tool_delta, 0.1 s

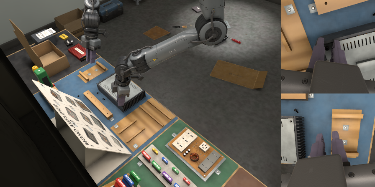R -314 737 906, -21 94 -28, -80 0 60, 17. L -149 804 667, -20 98 -7, -27 2 96, 17. Base. Camera 868, -5 75 66, 100 7 0

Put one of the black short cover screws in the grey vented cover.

R502500503499499505500 L500498494500500500501
